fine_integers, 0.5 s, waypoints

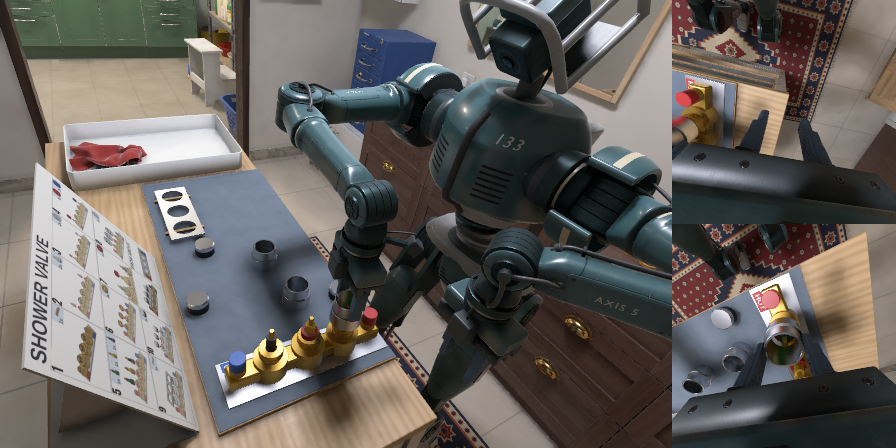R 402 57 131, 0 -1 -100, 24 97 -1, 49. L 325 240 147, -1 0 -100, 6 100 0, 42. Base. Camera 738 408 649, -50 -63 -59, -83 54 13
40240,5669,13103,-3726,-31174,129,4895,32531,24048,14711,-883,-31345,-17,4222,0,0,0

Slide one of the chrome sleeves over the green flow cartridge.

40320,5709,11815,-3726,-31174,129,4008,32528,24046,14716,-885,-31346,-17,4222,2,-4,-1
